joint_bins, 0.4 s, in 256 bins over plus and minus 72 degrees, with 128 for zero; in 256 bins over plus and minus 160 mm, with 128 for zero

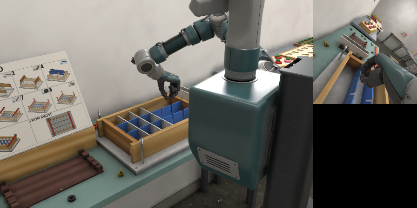R joints 117 41 -135 97 86 -100 151, 516 -319 111, -2 -11 -99, -22 -97 11, 12, tips 15 33 124, 23 60 125, 6 61 125, -10 40 66, -21 39 59. Torso joints 648. Base. Camera -253 630 660, 60 -67 -43, -76 -65 -3

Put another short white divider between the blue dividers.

122 150 136 116 110 132 100 33 128 128 128 128 128 128 128 128 128 128 128 128 128 128 128 128 128 128 128
